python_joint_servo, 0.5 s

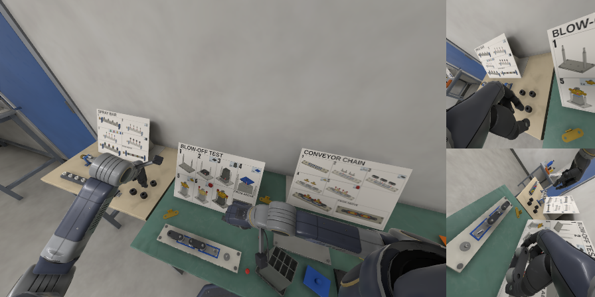R joints 70 55 -119 128 32 -55 0, 337 -83 148, 22 -9 -97, 41 91 0, 50, tips 15 3 125, 15 91 126, 6 45 63, -10 43 56, -22 42 51. L joints 54 47 -65 112 22 -98 44, 494 260 241, 0 0 -100, -95 -32 0, 8, tips 15 -30 124, 16 -63 125, 7 -43 74, -10 -40 66, -22 -39 60. Torso joints 718. Base. Camera 117 -9 736, 73 -8 -68, -11 -99 0
right.servo_j([1.223, 0.964, -2.075, 2.242, 0.556, -0.967, 0.008])
right.gripper.move(0.050)
right.move_thumb(0.015, 0.003, 0.125)
right.move_index(0.015, 0.091, 0.126)
right.move_middle(0.006, 0.045, 0.063)
right.move_ring(-0.010, 0.043, 0.056)
right.move_little(-0.022, 0.042, 0.051)
left.servo_j([0.949, 0.816, -1.133, 1.954, 0.383, -1.714, 0.760])
left.gripper.move(0.008)
left.move_thumb(0.015, -0.030, 0.124)
left.move_index(0.016, -0.063, 0.125)
left.move_middle(0.007, -0.043, 0.074)
left.move_ring(-0.010, -0.040, 0.066)
left.move_little(-0.022, -0.039, 0.060)
torso.move(0.718)
base.move(0.000, 0.000, 0.000)

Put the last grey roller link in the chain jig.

right.servo_j([1.235, 0.690, -2.456, 2.156, 0.033, -0.997, 0.234])
right.gripper.move(0.035)
right.move_thumb(0.015, 0.020, 0.125)
right.move_index(0.015, 0.075, 0.126)
right.move_ring(-0.010, 0.044, 0.056)
right.move_little(-0.021, 0.042, 0.051)
left.servo_j([0.949, 0.816, -1.134, 1.952, 0.383, -1.712, 0.760])
left.gripper.move(0.007)
left.move_thumb(0.015, -0.031, 0.124)
left.move_ring(-0.010, -0.040, 0.065)
left.move_little(-0.021, -0.039, 0.060)
